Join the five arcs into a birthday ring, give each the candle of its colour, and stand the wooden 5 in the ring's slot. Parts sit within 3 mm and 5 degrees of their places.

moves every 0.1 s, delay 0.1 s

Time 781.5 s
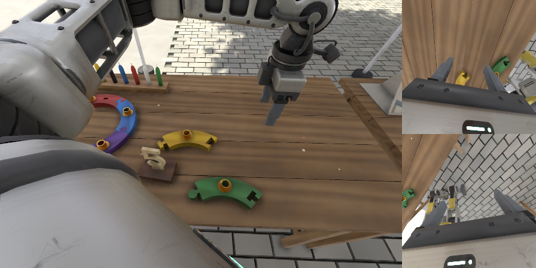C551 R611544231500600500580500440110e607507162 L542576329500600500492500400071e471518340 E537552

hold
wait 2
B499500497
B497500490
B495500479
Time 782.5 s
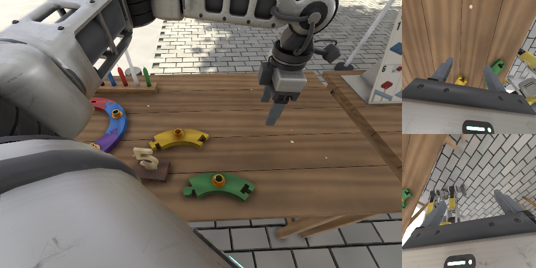C551 R611544231500600500580500440110e607508161 L542576329500600500492500400071e471518340 E537552

R500500499 B485501432
R500500499 L501500500 B484501427
B484501423
L500500500500501500500 B483501421
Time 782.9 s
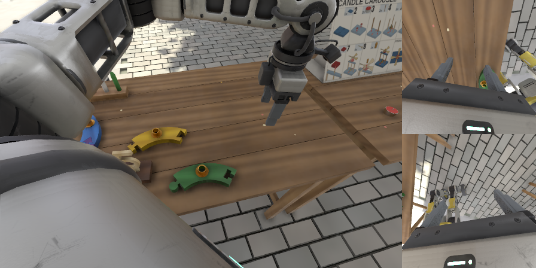C551 R611544231500600500580500440110e605508157 L543576329500600500492500400071e474519340 E537552

B483501420
B483501422
B484501425
R500500500 B485501429
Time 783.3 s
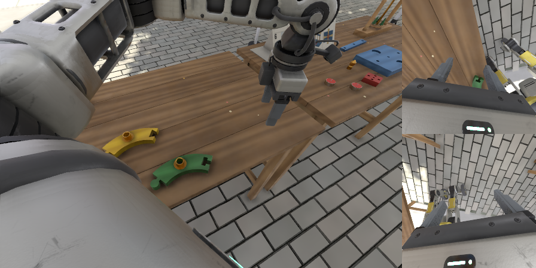C551 R611544231500600500580500440110e605508158 L543576329500600500491500400071e474519340 E537552

B486501435
B488501443
B490501452
R500500501 B492501462
